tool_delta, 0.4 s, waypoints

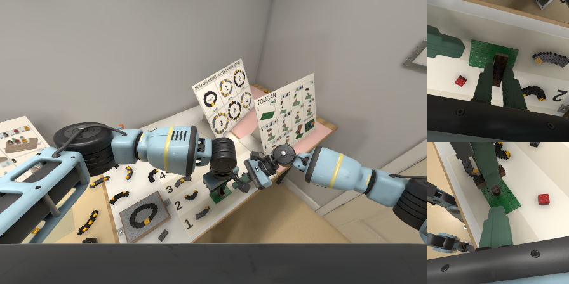R 87 542 265, -76 61 -21, -27 0 96, 0. L 23 529 244, -1 100 0, -82 -1 -58, 14. Base. Head 0 48. Camera 588, 0 74 67, 100 0 0

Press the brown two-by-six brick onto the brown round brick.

R497504521500500500500 L499502512501500498486 B500500500 E503500
